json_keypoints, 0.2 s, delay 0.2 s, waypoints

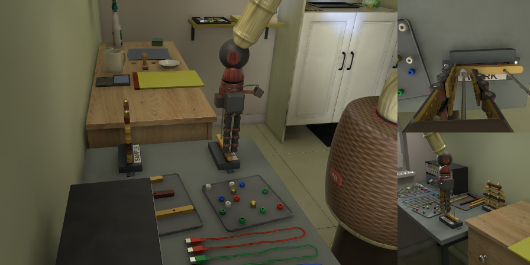R 497 -135 857, -1 0 -100, 6 -100 0, 26. Base. Camera 735 781 1384, -14 -88 -46, -99 14 3
{"arm": {"points": [498.3, -135.2, 977.4, 495.5, -112.1, 857.4, 498.4, -158.1, 857.4]}, "base": [0.0, 0.0, 0.000]}

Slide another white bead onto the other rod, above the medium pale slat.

{"arm": {"points": [496.9, -134.8, 987.7, 495.1, -111.9, 867.6, 497.8, -158.0, 867.7]}, "base": [0.1, 0.0, 0.000]}
